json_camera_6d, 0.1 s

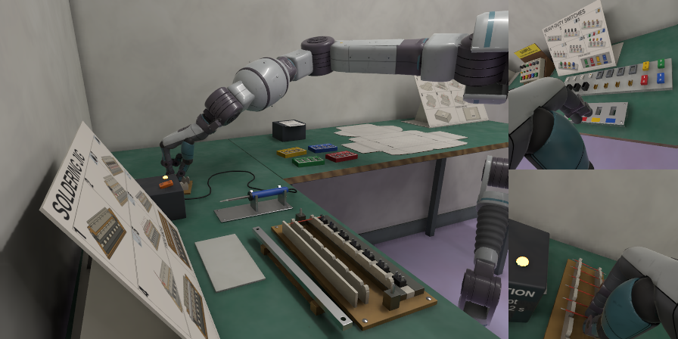R -234 19 1003, -15 94 30, -99 -17 3, 0, tips 21 49 154, 25 67 156, 9 54 88. L 447 16 354, 3 95 32, 52 -29 80, 119, tips 22 14 152, 30 -130 154, 6 -130 154. Camera 1174, -3 -95 -32
{"right": {"position": [-0.234, 0.019, 1.003], "rotation": [-0.079, 0.289, -0.954, -0.986, -0.166, 0.032], "gripper": 0.000, "thumb": [0.021, 0.049, 0.154], "index": [0.025, 0.067, 0.156], "middle": [0.009, 0.054, 0.088]}, "left": {"position": [0.447, 0.016, 0.354], "rotation": [-0.852, -0.146, 0.503, 0.523, -0.288, 0.803], "gripper": 0.119, "thumb": [0.022, 0.014, 0.152], "index": [0.030, -0.130, 0.154], "middle": [0.006, -0.130, 0.154]}}

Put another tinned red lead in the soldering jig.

{"right": {"position": [-0.235, -0.017, 0.991], "rotation": [-0.080, 0.288, -0.954, -0.986, -0.166, 0.033], "gripper": 0.000, "thumb": [0.022, 0.052, 0.153], "index": [0.026, 0.063, 0.155], "middle": [0.009, 0.054, 0.088]}, "left": {"position": [0.447, 0.016, 0.354], "rotation": [-0.852, -0.145, 0.503, 0.523, -0.287, 0.803], "gripper": 0.119, "thumb": [0.022, 0.014, 0.152], "index": [0.030, -0.130, 0.154], "middle": [0.006, -0.130, 0.154]}}
